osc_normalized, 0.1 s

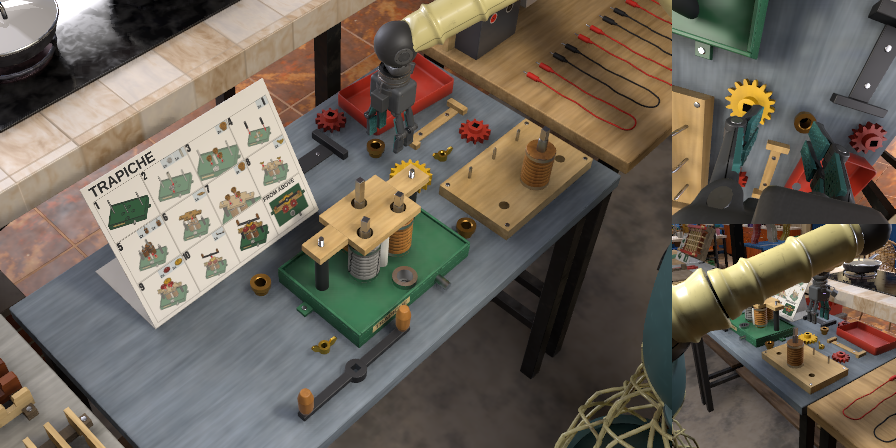R 813 -70 74, 1 1 -100, 99 -14 1, 63. Base. Camera 43 1128 1407, 40 -52 -75, -80 -60 0

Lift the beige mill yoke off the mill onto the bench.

[-0.101, 0.048, 0.084, 0.000, 0.000, 0.000, -0.29, 0.000, 0.000, 0.000]
